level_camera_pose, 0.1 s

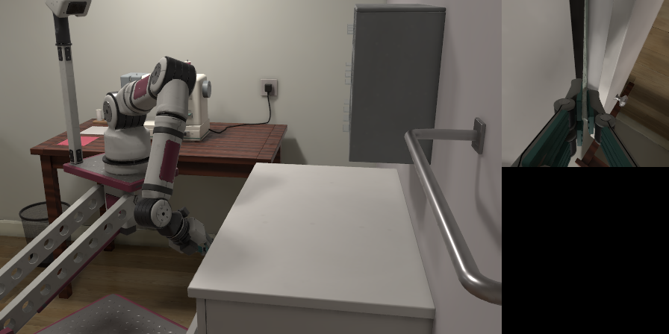R -99 660 1294, 56 68 47, -81 57 14, 2. Camera 1375, 0 31 95, 100 1 0
R475665573556568547419557514002

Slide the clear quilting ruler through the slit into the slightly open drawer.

R478669573556568547419557514000
